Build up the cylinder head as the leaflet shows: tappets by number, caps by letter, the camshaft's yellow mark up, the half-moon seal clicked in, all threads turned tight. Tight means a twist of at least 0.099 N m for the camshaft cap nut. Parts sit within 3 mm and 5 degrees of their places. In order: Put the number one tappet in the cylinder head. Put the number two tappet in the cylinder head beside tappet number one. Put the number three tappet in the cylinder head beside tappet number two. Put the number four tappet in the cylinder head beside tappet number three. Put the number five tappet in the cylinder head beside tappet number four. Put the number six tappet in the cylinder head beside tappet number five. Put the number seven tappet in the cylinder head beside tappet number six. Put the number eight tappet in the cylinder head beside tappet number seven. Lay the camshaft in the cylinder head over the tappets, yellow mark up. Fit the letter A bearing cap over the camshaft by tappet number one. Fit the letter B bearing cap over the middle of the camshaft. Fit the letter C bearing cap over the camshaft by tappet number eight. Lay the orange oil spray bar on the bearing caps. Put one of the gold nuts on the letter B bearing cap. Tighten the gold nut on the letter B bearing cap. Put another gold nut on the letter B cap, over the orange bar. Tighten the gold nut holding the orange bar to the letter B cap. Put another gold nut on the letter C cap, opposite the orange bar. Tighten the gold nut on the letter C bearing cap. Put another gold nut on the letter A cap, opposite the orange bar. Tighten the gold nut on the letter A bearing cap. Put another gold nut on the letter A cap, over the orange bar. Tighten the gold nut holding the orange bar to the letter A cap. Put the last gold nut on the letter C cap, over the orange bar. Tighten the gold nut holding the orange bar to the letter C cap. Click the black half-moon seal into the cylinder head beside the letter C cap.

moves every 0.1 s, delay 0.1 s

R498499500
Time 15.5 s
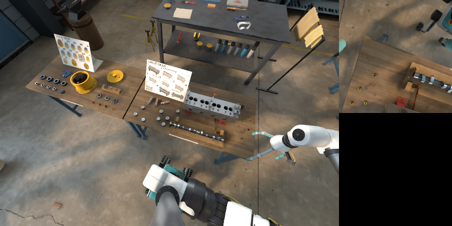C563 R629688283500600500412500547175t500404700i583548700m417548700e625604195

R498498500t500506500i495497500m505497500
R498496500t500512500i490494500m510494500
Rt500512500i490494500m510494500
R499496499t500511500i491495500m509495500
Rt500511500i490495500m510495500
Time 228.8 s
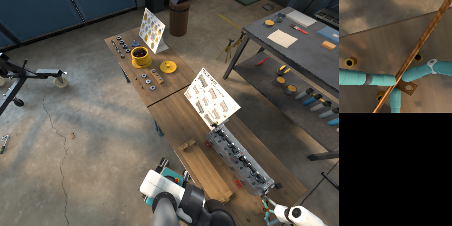C563 R652751200504600492403505522013t500494666i515508667m486508667e596665135

R487498479
R487498479
R487498479
R488498479
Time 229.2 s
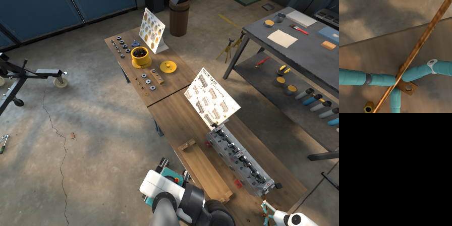C563 R648751194504600493403505522013t500494666i515508667m486508667e588666131

R488499479e480501490
R488499479e479500490
R487499480e480500491
R487498480e479500491
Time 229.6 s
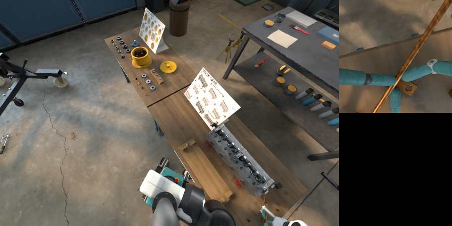C563 R644751187504600493403505522013t500494666i515508667m486508667e581666127

R487498480e480499492
R487499479e479499492
R488499480e481497493
R489499482e482495493
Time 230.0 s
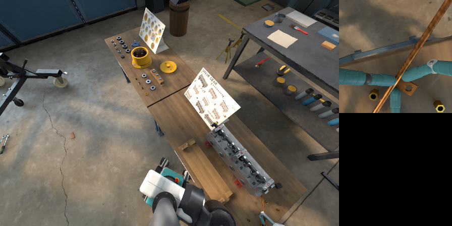C563 R641751181504600493403506522013t500494666i515508667m486508667e574665125

R491498486e488491495
R494498491
hold
R500498501e505494501
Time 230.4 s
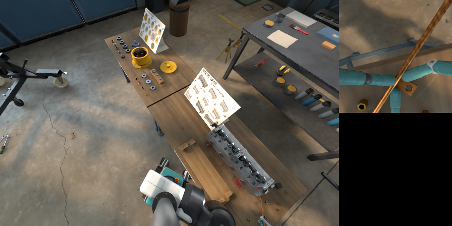C563 R638751175504600493403506522013t500494666i515508667m486508667e569663123

R502499504e509493502
Re509493502
hold
hold
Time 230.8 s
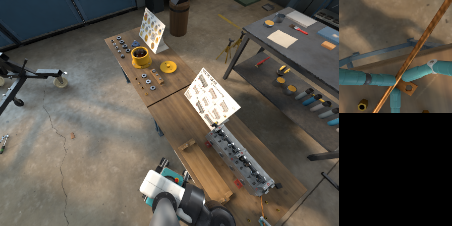C563 R638751176504600493403505522013t500494666i515508667m486508667e570660123

hold
hold
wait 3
R499488501m533490474
R499476501
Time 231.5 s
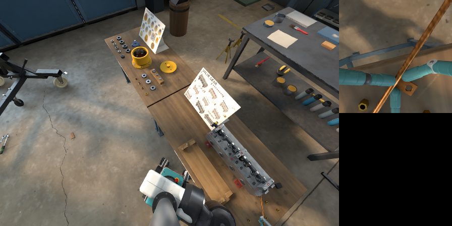C563 R638751176504600493403505522013t500494666i515508667m486508667e570660123

R499458501e499487499
R499443501e498486499
R500431501e499483499
R499424501e502481501
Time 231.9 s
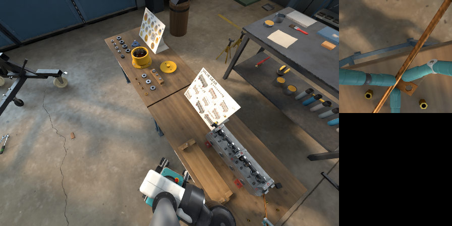C563 R638741176504600493403506522013t500494666i515508667m486508667e569656122

R499421501e503479501
R498421504e506479502
R496428517500499501500e517480506
R494438534500498501500e529478511
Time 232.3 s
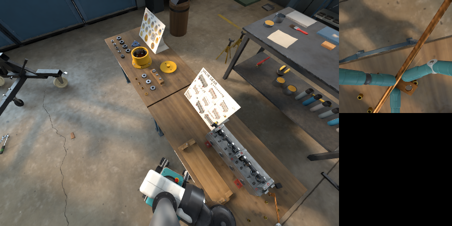C563 R638716176504600493403506522013t500494666i515508667m486508667e569650122

R492458554500494501500e538471516
R490477568500491501500e546475521
R488491576501488501500
R487497579502485501500
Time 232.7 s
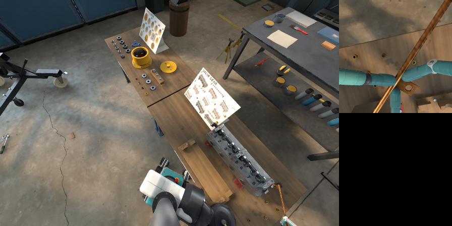C563 R637700190504600493402505517013t500494666i515508667m486508667e579642126

R486498579502483501500
R486499578502482501500e561507541
R486499578502481501500e562512547
R486499579503480501500
